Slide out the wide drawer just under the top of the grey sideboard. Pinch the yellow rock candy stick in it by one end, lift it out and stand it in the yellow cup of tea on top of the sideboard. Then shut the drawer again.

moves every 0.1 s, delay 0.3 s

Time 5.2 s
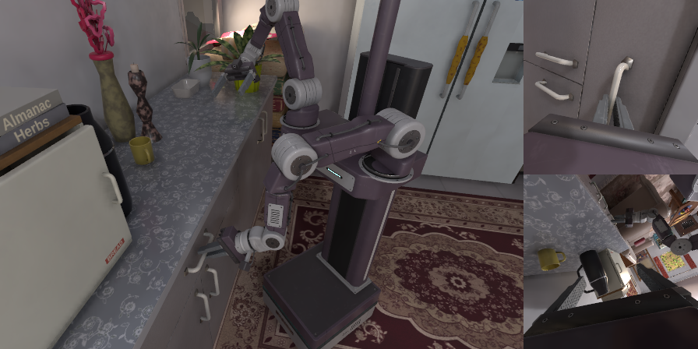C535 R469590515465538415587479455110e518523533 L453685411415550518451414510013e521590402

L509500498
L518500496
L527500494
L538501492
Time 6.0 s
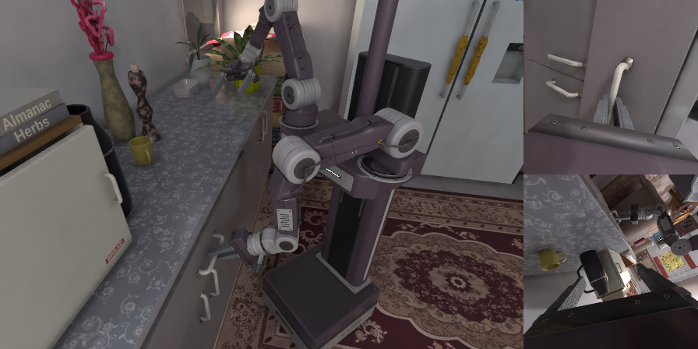C535 R469590515465538415587479455110e518522533 L464685408415550517451413510013e523589397

L543501490
L544501490
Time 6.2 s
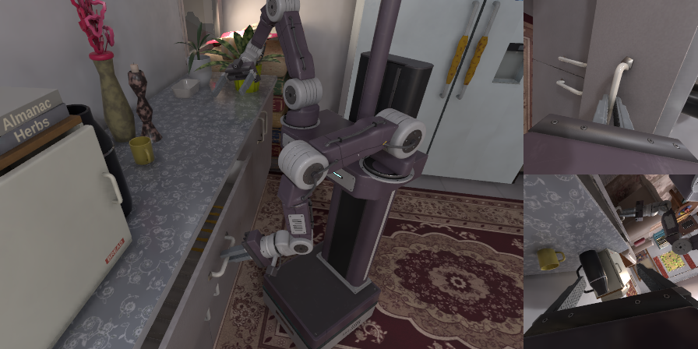C535 R469590515465538415587479455110e518523533 L476685406415550518451413510013e526590390

L545501490
L544501490
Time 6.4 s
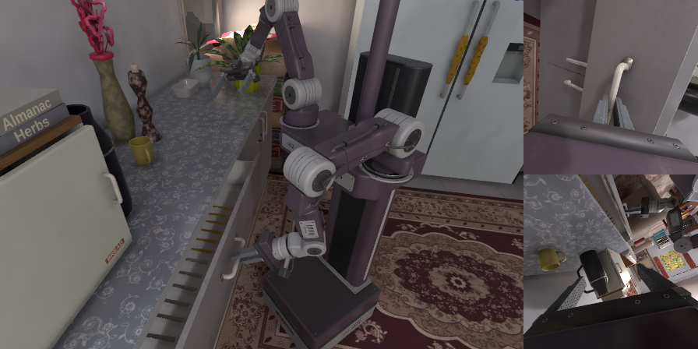C535 R469590515465538415587479455110e518523533 L485685405415550518451413510013e531591383

L540501490
L536501491
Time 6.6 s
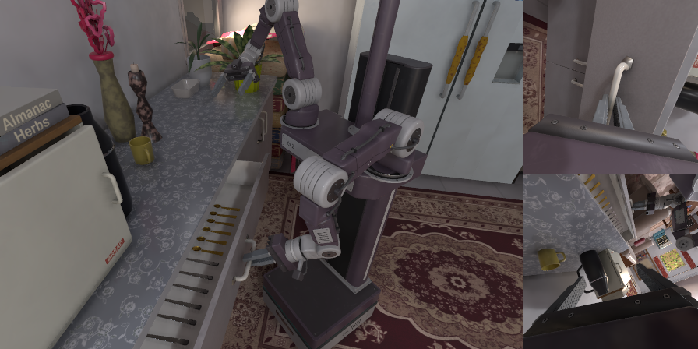C535 R469590515465538415587479455110e518523533 L492685403415550518451413510013e534592380

L530501492
L524501493
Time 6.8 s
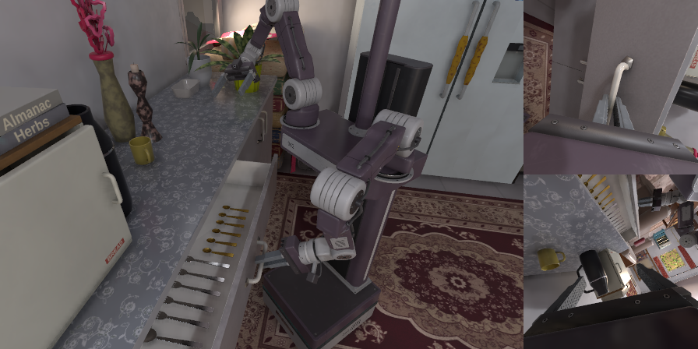C535 R469590515465538415587479455110e518523533 L501685401415550518451413510013e541594372

L516501494
L510501496
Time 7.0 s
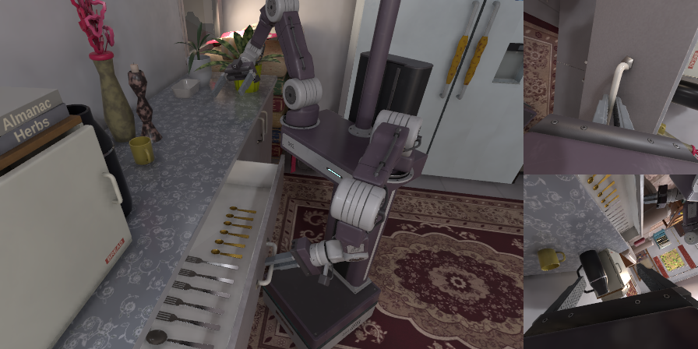C535 R469590515465538415587479455110e518523533 L510685400415550519451413510013e554595363

L505501496
hold
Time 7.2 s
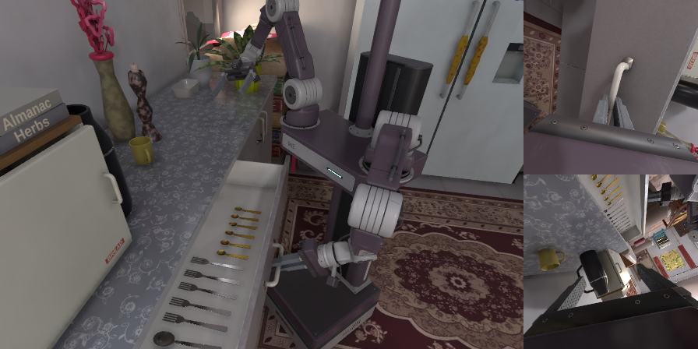C535 R469590515465538415587479455110e518523533 L513685399415550519451413510013e557596361

hold
L509501496
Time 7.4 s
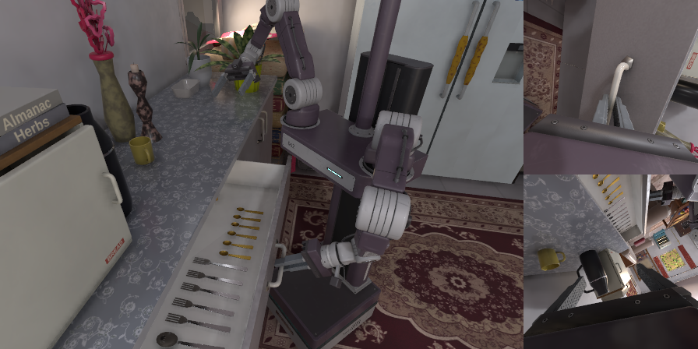C535 R469590515465538415587479455110e518523533 L514685399415550519451413510013e560596360

L517501494
L525501493
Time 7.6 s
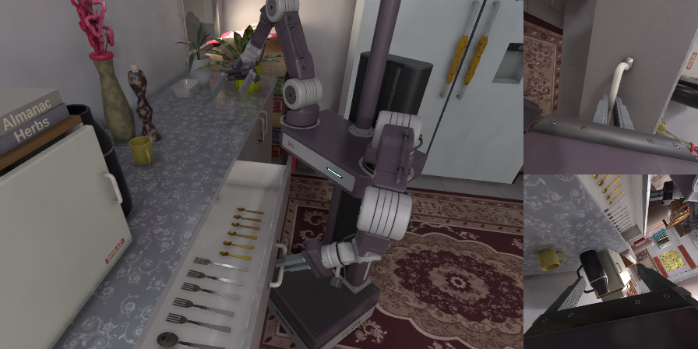C535 R469590515465538415587479455110e518523533 L514685399415550519451413510013e561596360

L529501492
L535501491
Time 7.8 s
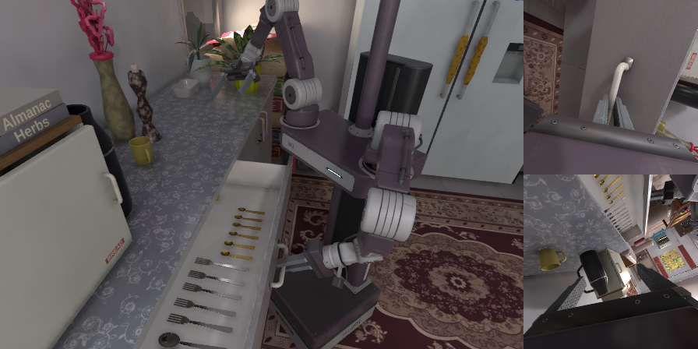C535 R469590515465538415587479455110e518523533 L518685398415550519451413510013e566596357

L539501491
L541500490
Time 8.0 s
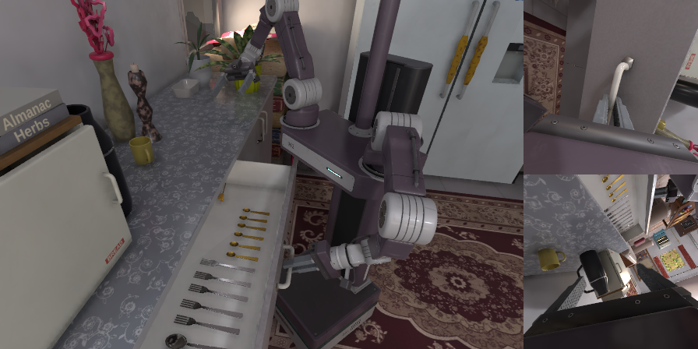C535 R469590515465538415587479455110e518523533 L522685397415550519451413510013e571596356

L541500490
L539501491
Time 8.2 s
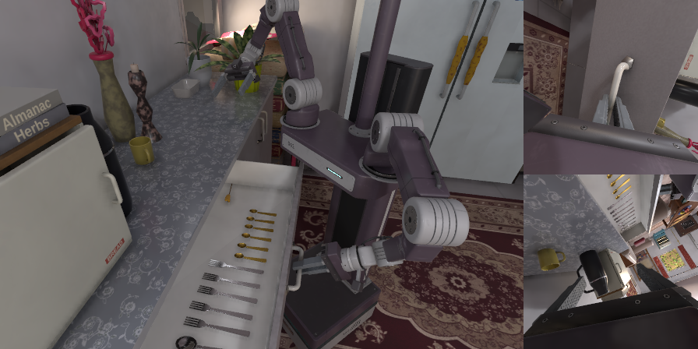C535 R469590515465538415587479455110e518523533 L530685396415550519451413510013e583596354

L535501492
L529501493
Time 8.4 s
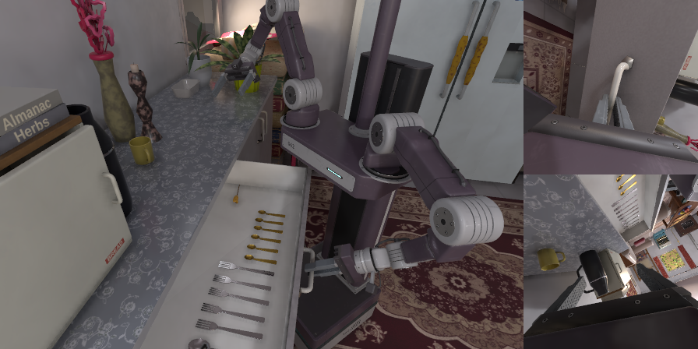C535 R469590515465538415587479455110e518523533 L541685394416550519451413510013e604595355

L523501495
L516501496
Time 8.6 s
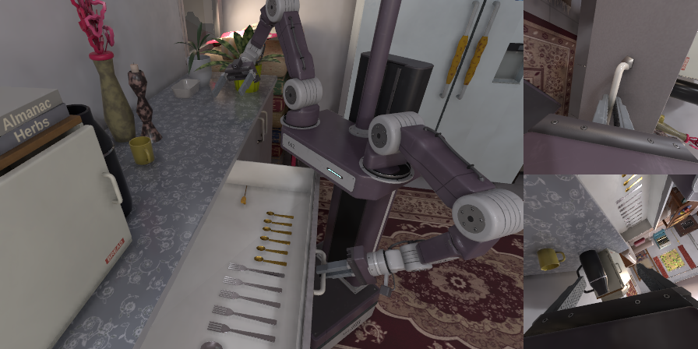C535 R469590515465538415587479455110e518523533 L549685392415550519451413510013e614593358

L510501497
L505501498
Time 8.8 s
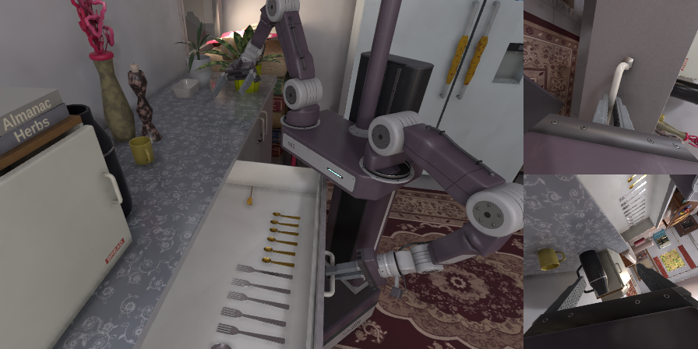C535 R469590515465538415587479455110e518523533 L554685391415550519451413510013e620592360

hold
hold
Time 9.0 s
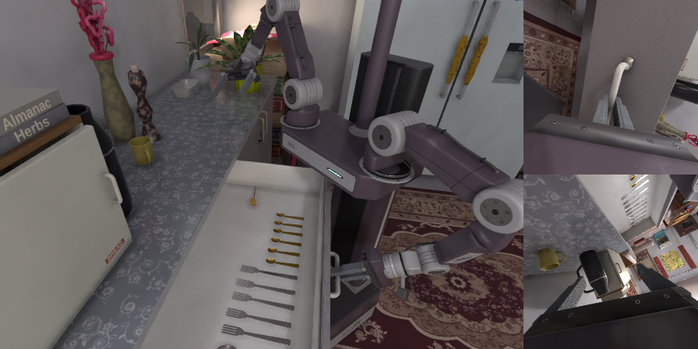C535 R469590515465538415587479455110e518523533 L556685391415550519451413510013e621592361

R502509497503498498460
R505519493506497496460
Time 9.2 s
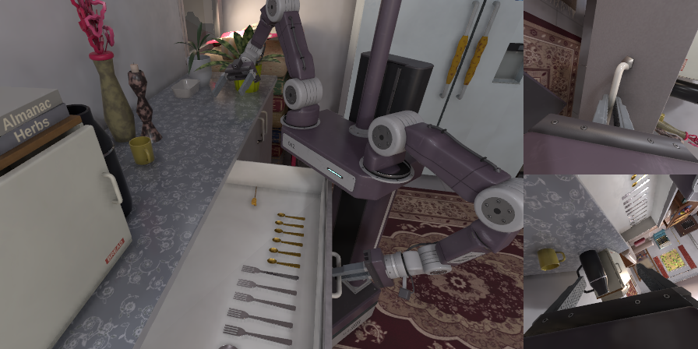C535 R469590515465538415587479455110e518523533 L556685390416550519451413510013e622592361

R508528490508495494460
R510533488510494493460
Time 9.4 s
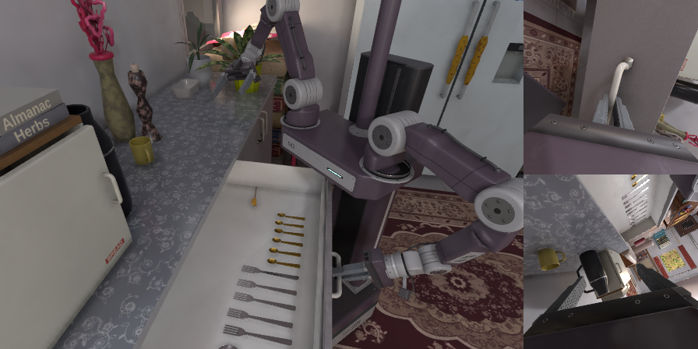C535 R470590515465539415587479455110e518523533 L556685390416550519451413510013e622592361

R513539488513492492460
R515543487515491491460
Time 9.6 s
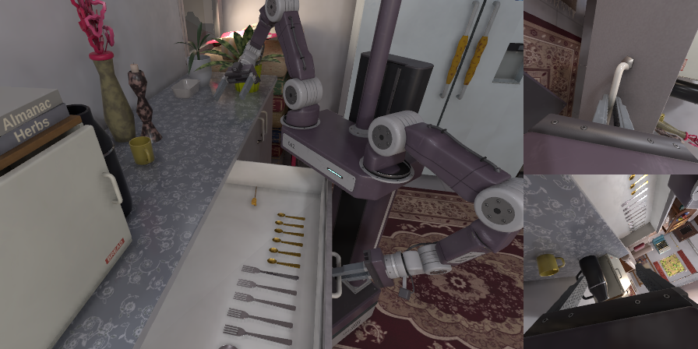C535 R471597512471546416588478457074e517523532 L556685390416550519451413510013e622592361

R516544487515491491481
R516543488515491491500
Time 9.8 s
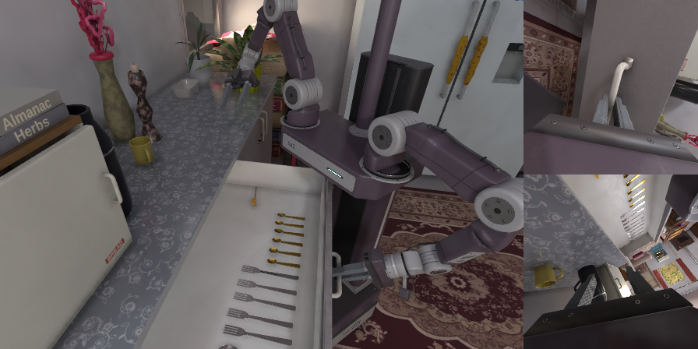C535 R473602510476552418588477459050e516523531 L556685390416550519451413510013e622592362

R517543489515491492500
R518543489515491492500
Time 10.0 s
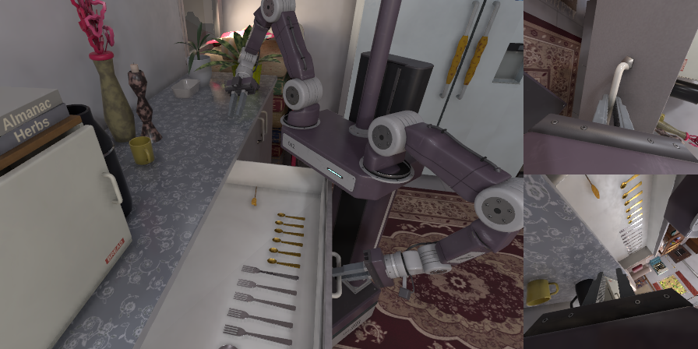C535 R476612507485562423589475463016e514522530 L556685390416550518451414510013e622592362

R518543489516490492500
R518542490516490492500
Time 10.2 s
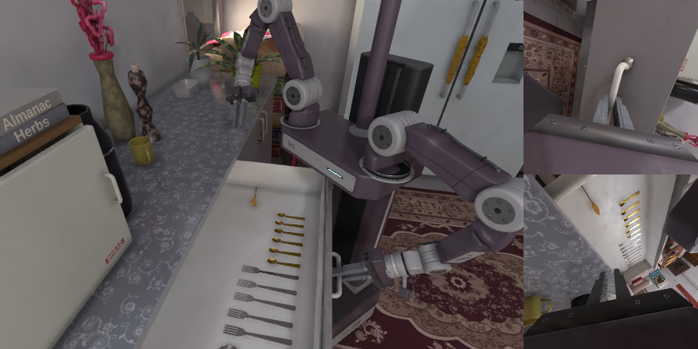C535 R481623504497572431590472467016e510523527 L556685390416550518451414510013e622592362

R519542491516491492500
R520542492515491493500
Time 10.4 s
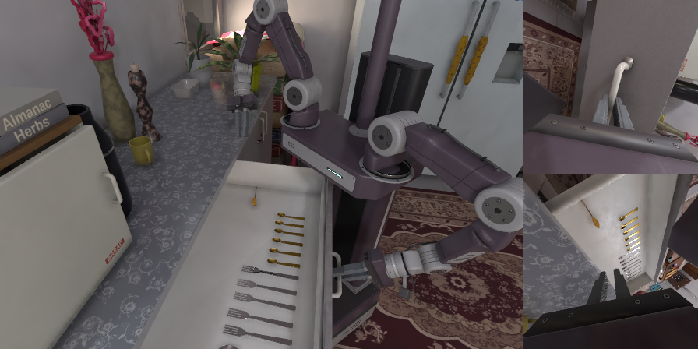C535 R484630502504578437591471469016e508524526 L556685390416550518451414510013e622592362

R520542493516491494500
R520541494516491495500
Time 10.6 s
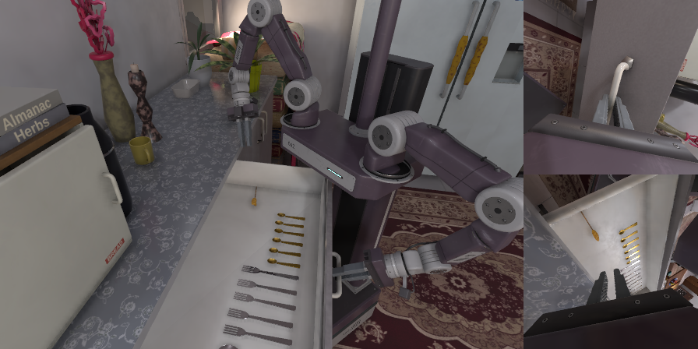C535 R488639500513584447591468473016e503525524 L556685390416550518451414510013e623592362

R520541496516491496500
R519541499517491497500
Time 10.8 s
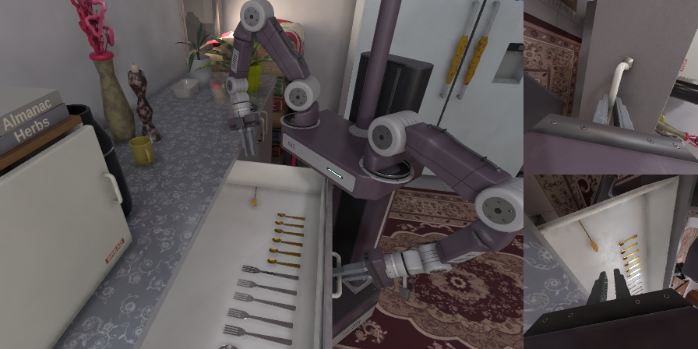C535 R492648498521588458591466475016e497528521 L556685390416550518451414510013e623592362

R516540504517491500500
R512539508516492503500
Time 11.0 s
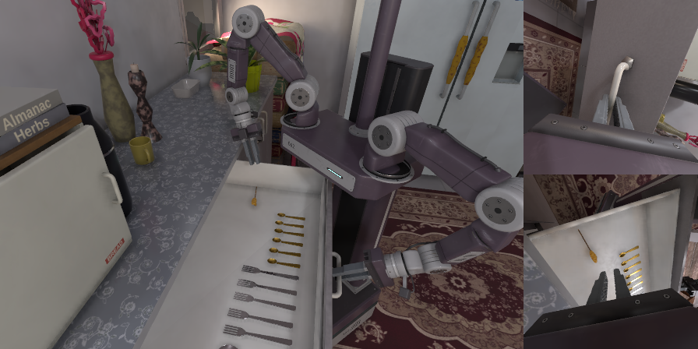C535 R498659497528592473591465478016e487535513 L556685390416550518451414510013e623592362

R506538513516492505500
R499537518515492508500
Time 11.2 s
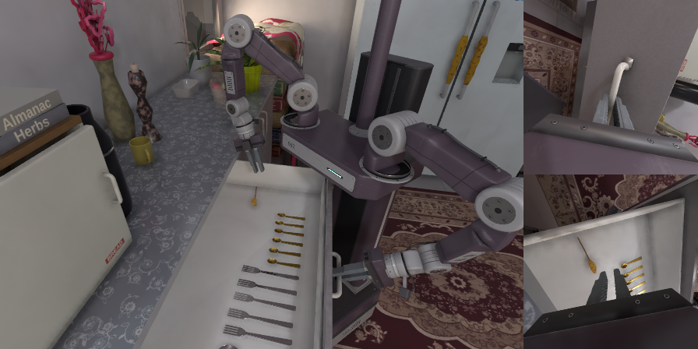C535 R501666497531594484592466480016e483538510 L556685390416550518451414510013e623592362

R492535521513492510500
R487532521512492511500
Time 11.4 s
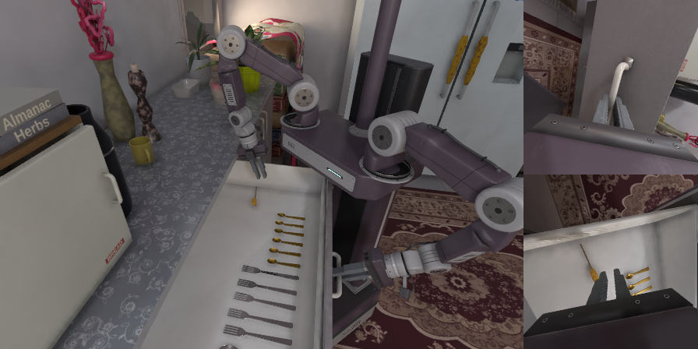C535 R503676500528596500594472482016e475549500 L556685390416550518451414510013e623592362

R485526519510493511500
R486521516507494509500
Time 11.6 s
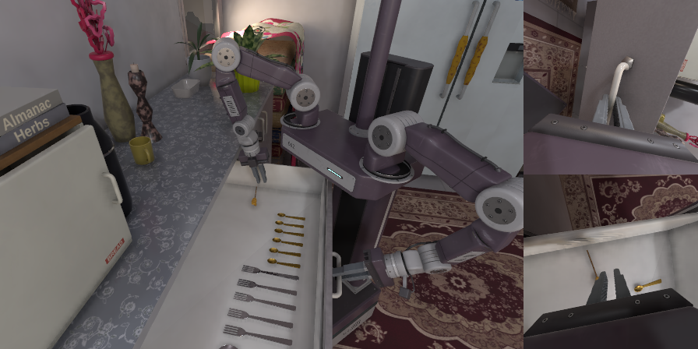C535 R501683504522597511597480485016e471557495 L556685390416550518451414510013e623592362

R490515512505496506500
R493510508503497504500
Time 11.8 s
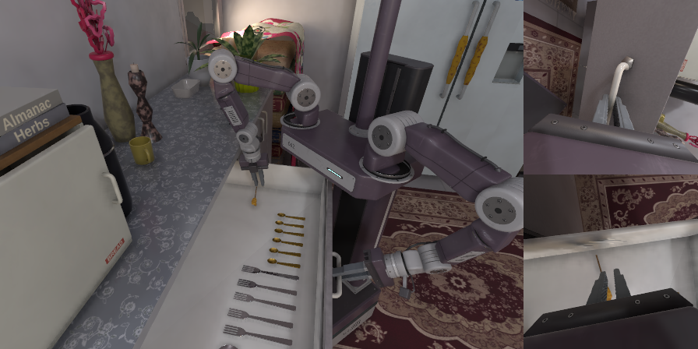C535 R498689509513597519599488489016e469564492 L556685390416550518451414510013e623592362

R497505503502499503500
R499502501
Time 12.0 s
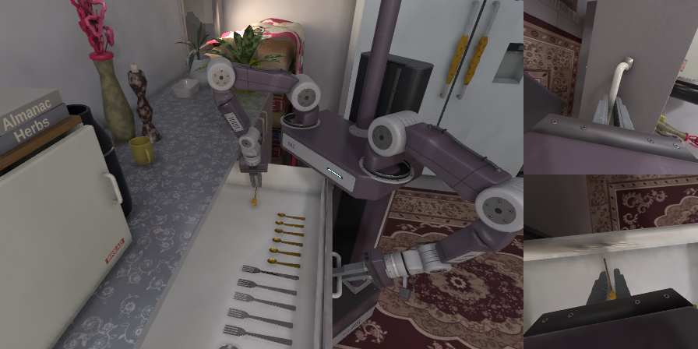C535 R497692511509597522599492492016e468567492 L556685390416550518451414510013e623592362

R500501500500500500500
hold
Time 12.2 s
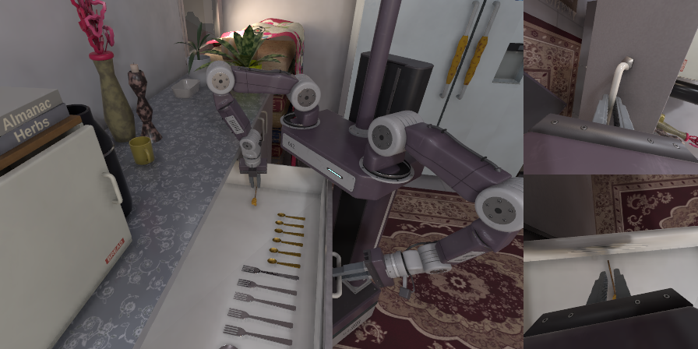C535 R495693512506597524600495494016e468569492 L556685390416550518451414510013e623592362

hold
hold
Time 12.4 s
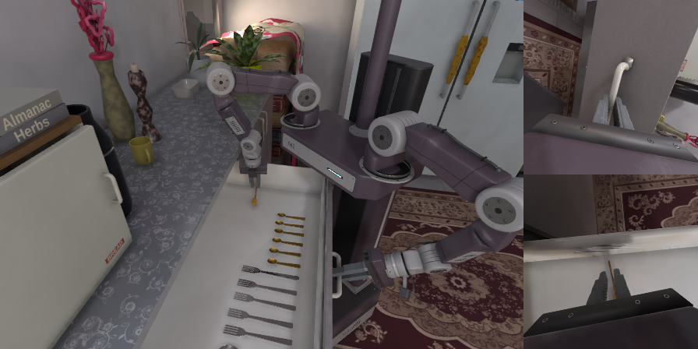C535 R495693512506597525600496493016e468570491 L556685390415550518451414510013e623592362

hold
hold
R501502500
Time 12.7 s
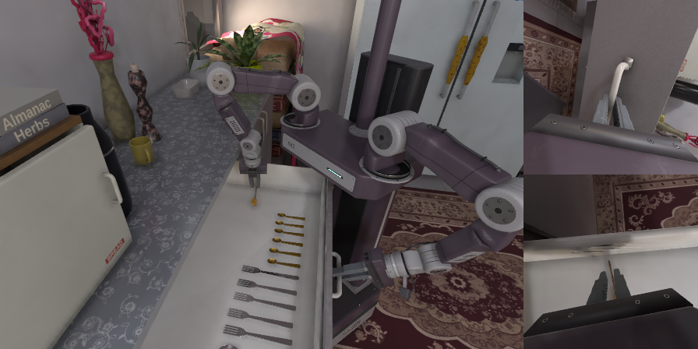C535 R495693512506597525600496494016e468570491 L556685390415550518451414510013e623592362

hold
R500502500
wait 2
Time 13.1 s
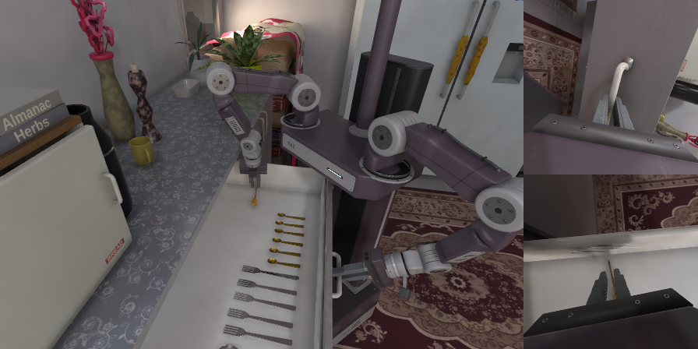C535 R495694512506597525600496493016e468570491 L556685390415550518451414510013e623592362

R501505503
R501508505
R501511505500501500500
R501512505
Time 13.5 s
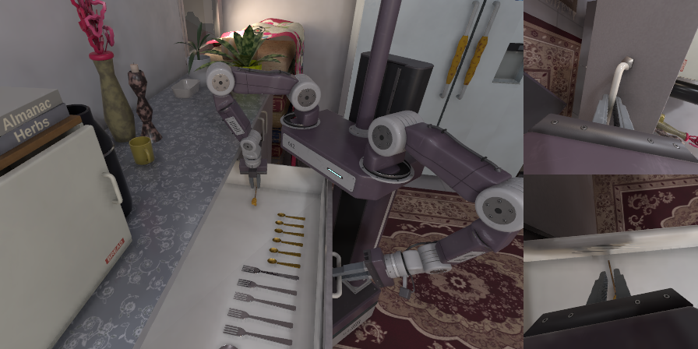C535 R495694512506597525600496494016e468570491 L556685390415550518451414510013e623592362

R501512504
R501511503
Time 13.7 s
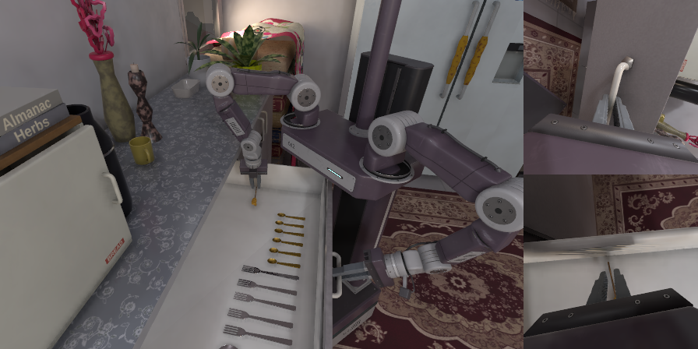C535 R496695513506597525600495493016e467572493 L556685390415550518451414510013e623592362

R500509502
R500508502
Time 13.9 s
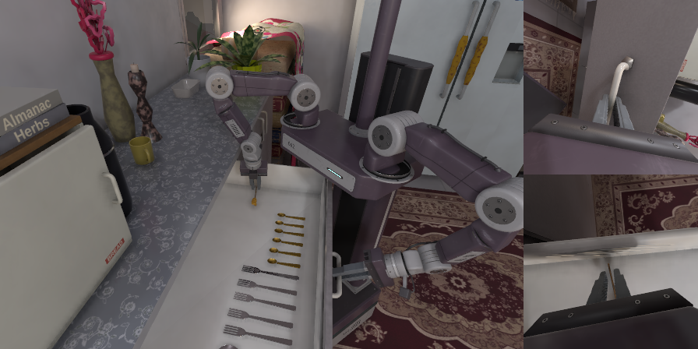C535 R496698514506597525600495493016e466575494 L556685390415550518451414510013e623592362

R500507502
hold
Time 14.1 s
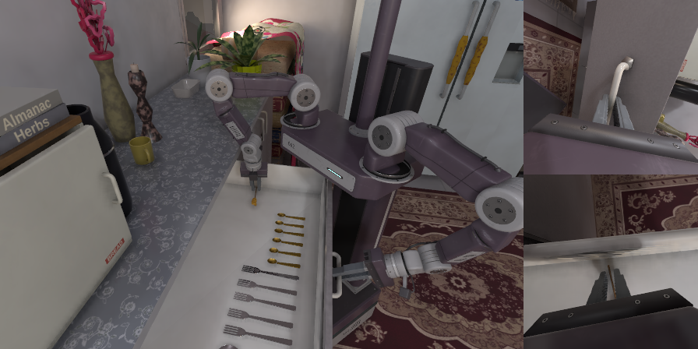C535 R496700515506597525600495493016e466577495 L556685390415550518451414510013e623592362

R500503501
hold
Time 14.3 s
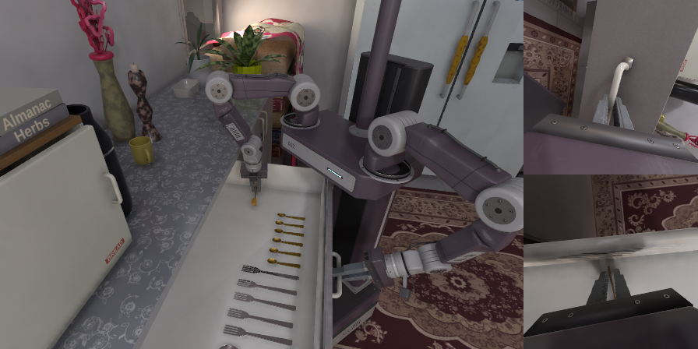C535 R496702515506597525600495493016e466580496 L556685390415550518451414510013e623592362

hold
R500502500
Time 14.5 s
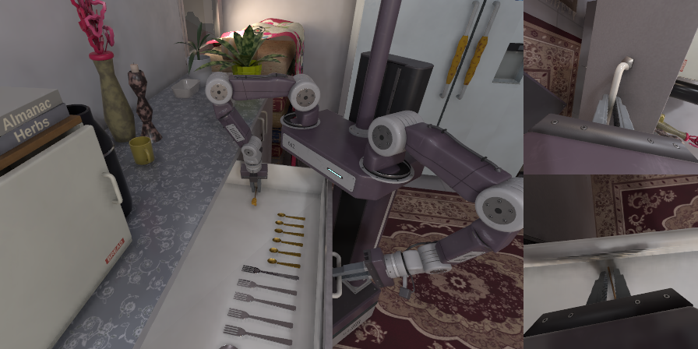C535 R496702515506597525600496493016e465580496 L556685390415550518451414510013e623592362

R500501500500500500484
hold
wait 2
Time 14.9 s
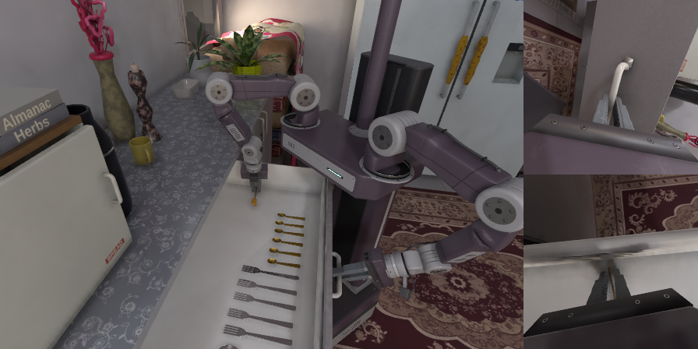C535 R496702515506597525600496493016e466580496 L556685390415550518451414510013e623592362

hold
hold
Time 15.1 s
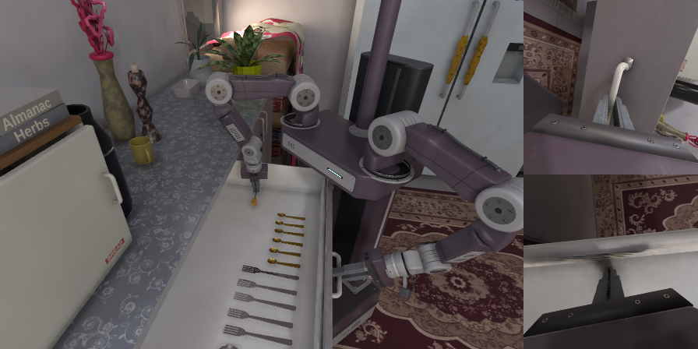C535 R496702515506597524600496493002e466580496 L556685390415550518451414510013e623592362

R500496498
R501489494499500499500
R502484487496499498500
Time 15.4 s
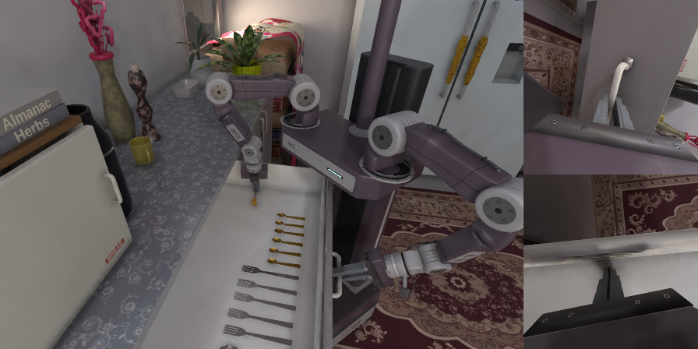C535 R496702515506597525600496493002e466580496 L556685390415550518451414510013e623592362

R503480479493498497500
R505475470491498495500
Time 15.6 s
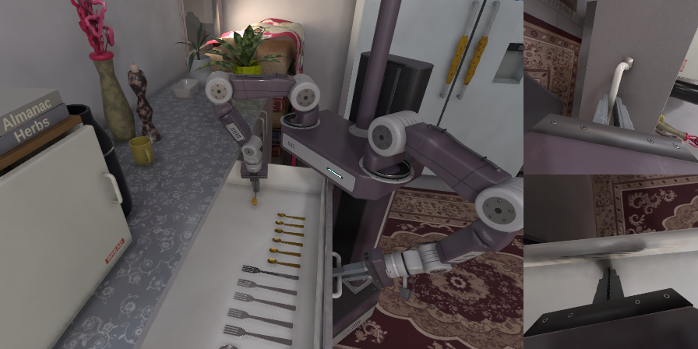C535 R496700514506597524600495493002e466577495 L556685390415550518451414510013e623592362

R506471463490497493500
R505468461491496492500
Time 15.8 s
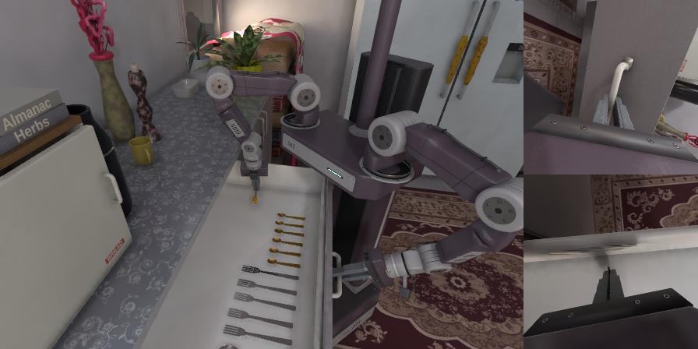C535 R497695510508598520600493495002e467571493 L556685390415550518451414510013e623592362

R503467464493495492500
R500474476495496495500
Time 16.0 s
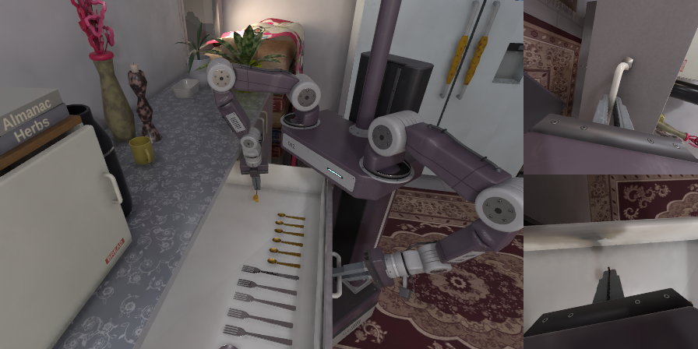C535 R498689502512598513599489497002e470563489 L556685390415550518451414510013e623592362

R498484487497498497500
R497490491498499498500
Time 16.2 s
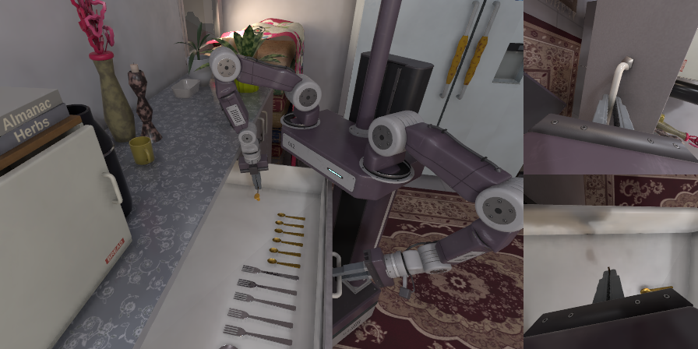C535 R499683496515598510599484500002e472558487 L556685390415550518451414510013e623592362

R496490493499498498500
R495490496500498499500
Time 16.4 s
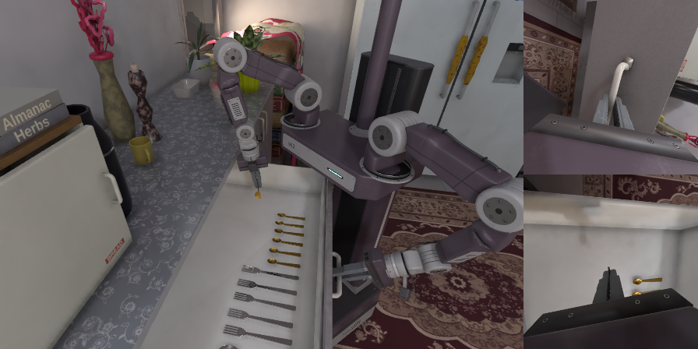C535 R499678492518598508598482504002e477550484 L556685390415550518451414510013e623592362

R496490496501498499500
R497491494501498499500
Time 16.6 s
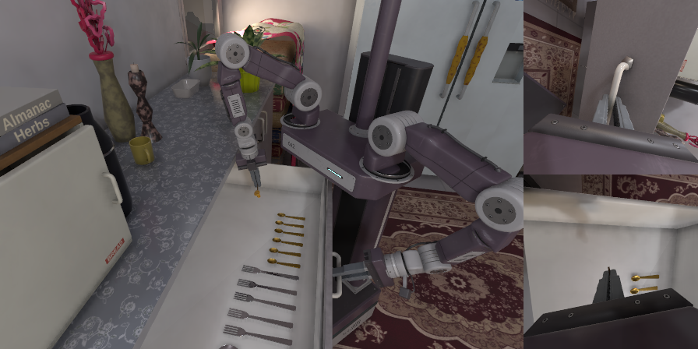C535 R498675490520598507598480505002e480546484 L556685390415550518451413510013e623592362

R493485492500497499500
R485472491501495500500
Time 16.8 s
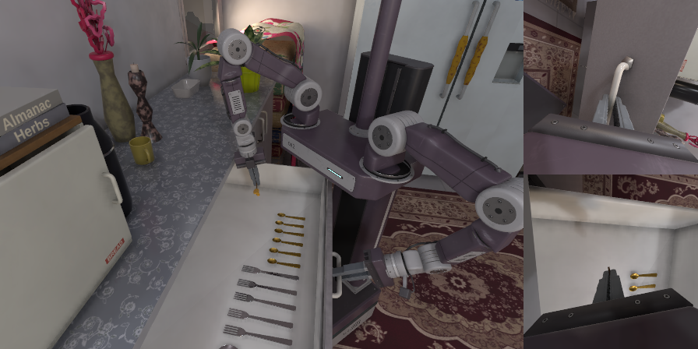C535 R497672489520598507598479507002e482543484 L556685390415550518451414510013e623592362

R476462492503493501500
R469459496506492503500
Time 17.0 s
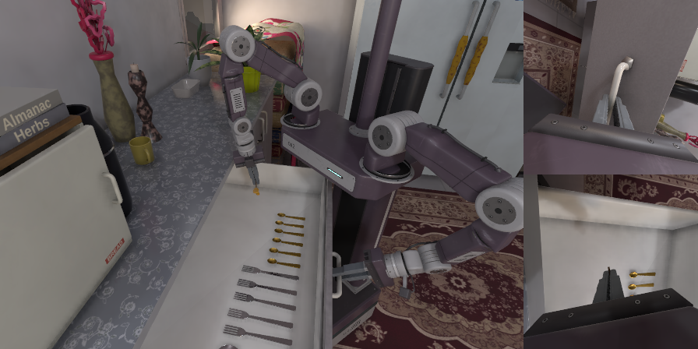C535 R496670488520598508597479508002e483542483 L556685390415550518451414510013e623592362

R464460501508492505500
R460462505509492506500
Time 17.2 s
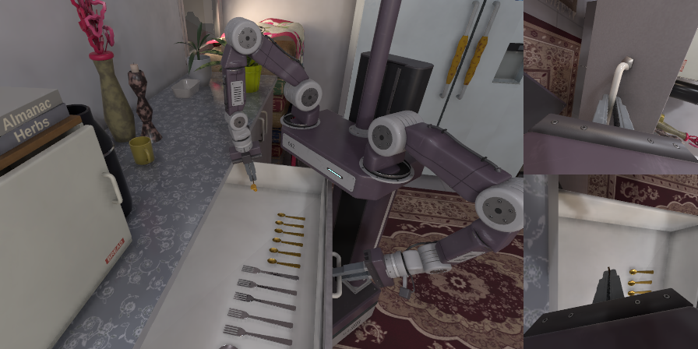C535 R491661485519598511597480513002e491534484 L556685390415550518451413510013e623592362

R457464508511491508500
R454467511512491509500
